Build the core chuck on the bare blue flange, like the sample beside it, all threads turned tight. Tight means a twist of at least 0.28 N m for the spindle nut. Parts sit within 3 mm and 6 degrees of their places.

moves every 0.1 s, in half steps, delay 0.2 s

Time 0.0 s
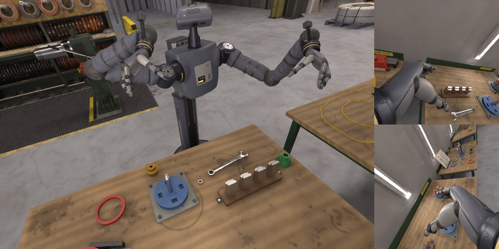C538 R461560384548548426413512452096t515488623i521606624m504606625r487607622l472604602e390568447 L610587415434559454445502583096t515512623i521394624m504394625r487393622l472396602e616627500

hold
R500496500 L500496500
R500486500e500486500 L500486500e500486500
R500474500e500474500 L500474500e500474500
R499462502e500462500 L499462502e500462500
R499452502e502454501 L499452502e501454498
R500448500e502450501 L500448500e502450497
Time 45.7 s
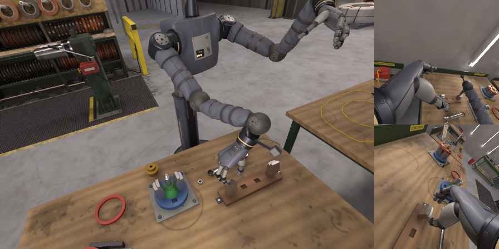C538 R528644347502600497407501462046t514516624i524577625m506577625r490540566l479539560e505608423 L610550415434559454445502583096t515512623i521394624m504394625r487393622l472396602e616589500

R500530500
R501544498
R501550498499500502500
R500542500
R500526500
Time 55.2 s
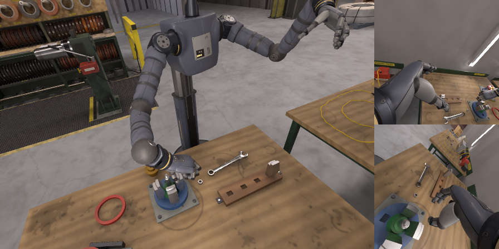C538 R492639348503600492593500537046t515516624i523578625m506577625r490540566l479539559e442607411 L610550415434559454445502583096t515512623i521394624m504394625r487393622l472396602e616589500

R605504544475498486500
R607504545474498488500
R607502545474498488500
R605502544474500488500e541538532
R605504544474500488500
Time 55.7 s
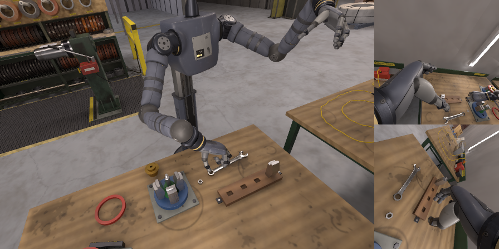C538 R522640358512594470593500538046t515516624i523578625m506577625r490540566l479539559e449618419 L610550415434559454445502583096t515512623i521394624m504394625r487393622l472396602e616589500

R607504545474498488500
R605504544476498489500
R606504543479498489500
R604506541480498490500
R597512534484500492500e564514527
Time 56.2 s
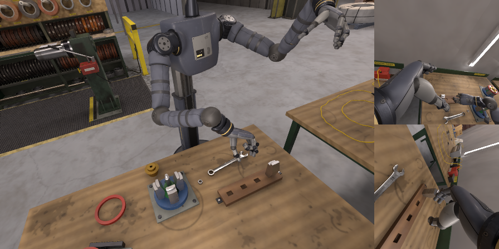C538 R548640368520584450592501538046t515516624i523578625m506577625r490540566l479539559e459625425 L610550415434559454445502583096t515512623i521394624m504394625r487393622l472396602e616589500

R582518525489500495500e557510525
R551524507492500497500
R520526491
R502516489
hold
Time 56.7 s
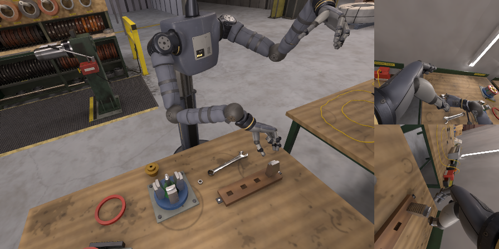C538 R573645374525576439592501539046t515516624i523578625m506577625r490540566l479539559e475628430 L610550415434559454445502583096t515512623i521394624m504394625r487393622l472396602e616589500

hold
hold
hold
hold
R498502499
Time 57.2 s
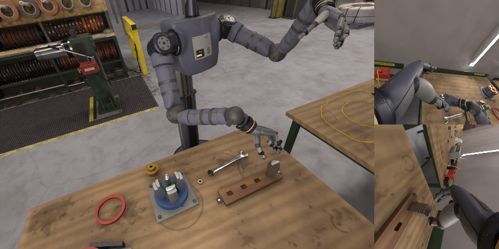C538 R572646373525576439592501539046t515516624i523578625m506577625r490540566l479539559e475628430 L610550415434559454445502583096t515512623i521394624m504394625r487393622l472396602e616589500

R498504499
hold
R500500500
hold
hold
R503512492
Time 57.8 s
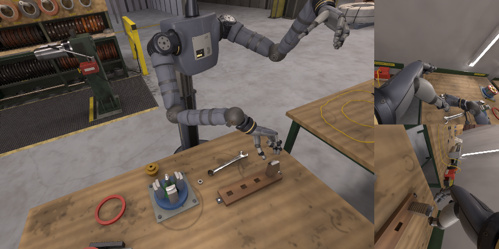C538 R572647373525576439592501539046t515516624i523578625m506577625r490540566l479539559e474628430 L610550415434559454445502583096t515512623i521394624m504394625r487393622l472396602e616589500

R507524485501498498500
R510536480
R510540478
R509534482
R505522489498500499500
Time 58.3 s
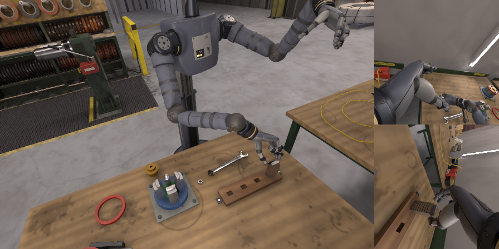C538 R574654368526576440592500539046t515516624i523578625m506577625r490540566l479539559e476627429 L610550415434559454445502583096t515512623i521394624m504394625r487393622l472396602e616589500

R502510497
R500502500
hold
hold
Rt500505500i500496500m500496500
Rt500512500i500488500m500488500
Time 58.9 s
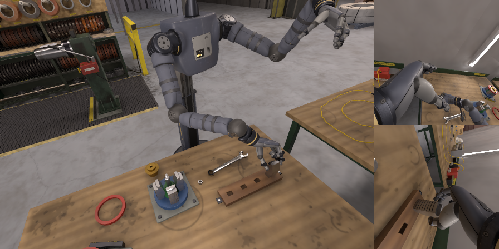C538 R575657367526575440592500539046t515516624i523578625m506577625r490540566l479539559e477627429 L610550415434559454445502583096t515512623i521394624m504394625r487393622l472396602e616589500

Rt500504500i500498500m500498500
Rt501514497i500493499m500493498r500500498l500500498
Rt502525492i499489497m499489495r500500497
Rt503533488i498484495m499484494r500500497l501500497
Rt503531489r500500497
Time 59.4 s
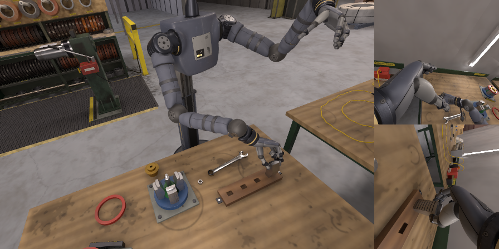C538 R575657367526575440592500539031t515524624i524570625m506570625r490540564l479539558e477627429 L610550415434559454445502583096t515512623i521394624m504394625r487393622l472396602e616589500

R502488501t503532488i498483495m500483494r500500497l501501498
R499474502r500500497l500500498
R493458500r500500497l500500498
R479450499
R445448500t501530489i499484496m499485494r500501497l500501498
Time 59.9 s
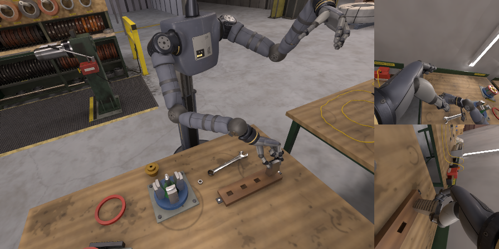C538 R574653367526576440592500539030t516525624i523570625m507570625r490540560l479539554e476626428 L610550415434559454445502583096t515512623i521394624m504394625r487393622l472396602e616589500

R410452499e429508499
R391458496t501528490i498485496m499485495l500501498
R386460495m498486495r500501499
R386460495t500527491l500501499
R387462494t500526491i499486496r499501499
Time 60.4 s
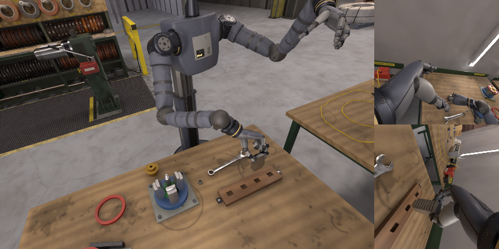C538 R551642366526575440592499539030t516525624i524570625m507570625r490541557l478541552e457627428 L610550415434559454445502583096t515512623i521394624m504394625r487393622l472396602e616589500

R388462496e409484508
R386462495500502500500e413482513
R386462495
R385462494m500487495r500501499
R386462495
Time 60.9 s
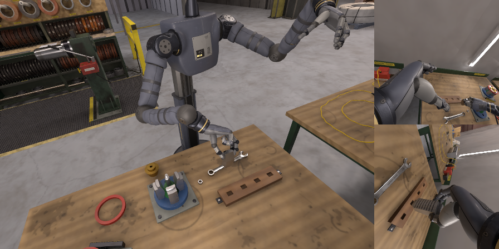C538 R521632366526575440592499539030t516525624i524570625m506570625r490542556l478542551e432622431 L610550415434559454445502583096t515512623i521394624m504394625r487393622l472396602e616589500

R386460495t499525492e428470527
R386460495
R386462495501502503500
R385464494
R386468493
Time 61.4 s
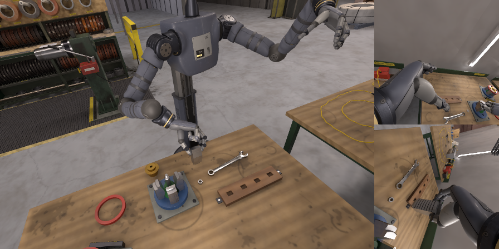C538 R490623365526576440592500539030t516525624i524570625m507570625r490543556l478542551e412614439 L610550415434559454445502583096t515512623i521394624m504394625r487393622l472396602e616589500

R388492492
R397524493
R429566495
R462594497
R485598497
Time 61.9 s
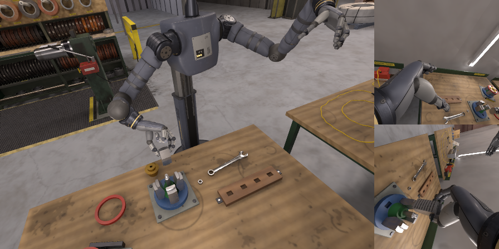C538 R465624364525576440592500539030t515525624i524570625m507570625r490543556l478542551e406613448 L610550415434559454445502583096t515512623i521394624m504394625r487393622l472396602e616589500

R497582498
R501554498
R501532498
R501520498
R501514498
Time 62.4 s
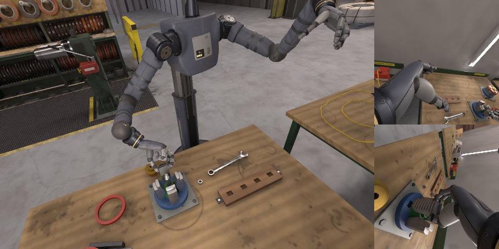C538 R462647363525576440592500538030t515525624i524570625m507570625r490543556l478542551e410620455 L610550415434559454445502583096t515512623i521394624m504394625r487393622l472396602e616589500

R502504501
Rt501526491
hold
hold
hold
hold
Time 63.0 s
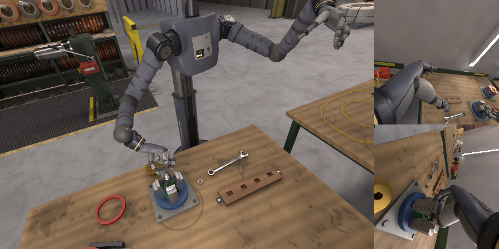C538 R462649362525576440592500538030t515525624i524570625m507570625r490543556l478542551e411620455 L610550415434559454445502583096t515512623i521394624m504394625r487393622l472396602e616589500

R501494503t501527491m499486495
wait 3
R499498502498500499500
R499502502497500498500
R499506502495500497500
R499508502
R499508502
R501506503
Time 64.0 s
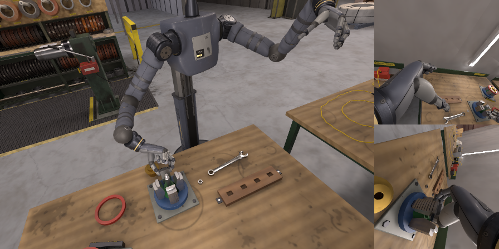C538 R462650362526574438592500538030t515525624i524570625m507570625r490543556l478542551e412622456 L610550415434559454445502583096t515512623i521394624m504394625r487393622l472396602e616589500

R501506503
R501506503
R501504503
hold
hold
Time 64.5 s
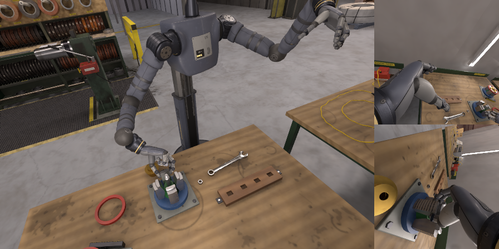C538 R462653362526574438592500538030t515525624i524570625m507570625r490543556l478542551e413622456 L610550415434559454445502583096t515512623i521394624m504394625r487393622l472396602e616589500

hold
R499502502t502518495i498491498m500491497
R499500502t500504499i500498499m500498499
Rt500499500i500501500m500501500
R501498503t500498500i501503500m500502500
R498498503t500498500i500504500m500504500
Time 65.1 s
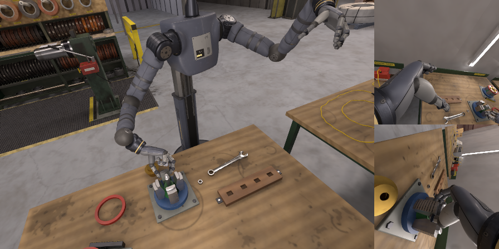C538 R462653362526574438592500538033t514523624i524571625m507571625r490543556l478542551e413622456 L610550415434559454445502583096t515512623i521394624m504394625r487393622l472396602e616589500

R498496503t500495500i500505500m500505500r500500501l500500501
Rt500494500m500505500r500500503l500500503
R499496502i500502500r500497505l500499503
R499490504t501498500i500501500r500498506l501498505
R496482509t501500500r500500504l501499503
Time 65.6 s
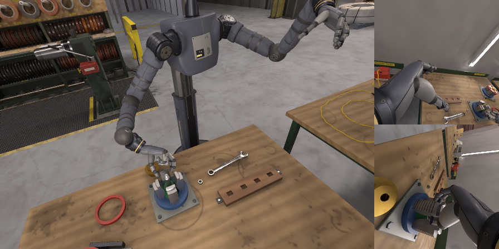C538 R462653363526574438592500538045t514516624i524576625m507577625r490542559l478541553e412622457 L610550415434559454445502583096t515512623i521394624m504394625r487393622l472396602e616589500

R494476513r500500504l500500503
R490472515r500500502l500500502
R482464517503504499500r500500502
R470458514504510501500r500500502
R456474495509520504500l501500501
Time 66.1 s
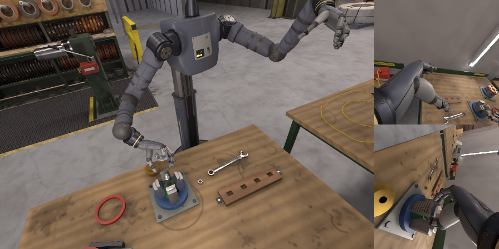C538 R460646367525574438593499537046t515516624i524577625m507577625r490541565l478540558e409620460 L610550415434559454445502583096t515512623i521394624m504394625r487393622l472396602e616589500

R448492478514528504500
R457500474512526503500l500499501
R473504483508520503500l500499501
R487502491
hold
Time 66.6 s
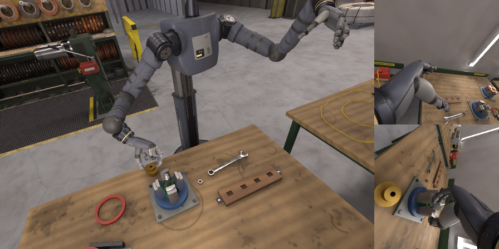C538 R449643364512580441598499519046t515516624i524577625m507577625r490540566l479539559e406618460 L610550415434559454445502583096t515512623i521394624m504394625r487393622l472396602e616589500

R500498500500500500500
hold
Ri500501500
Rt500494501i500509500m500503500r500500501
Rt498477500i499525497m499516499r499502515l501499505
Rt499462493i498537491m499535493r497524541l499507529
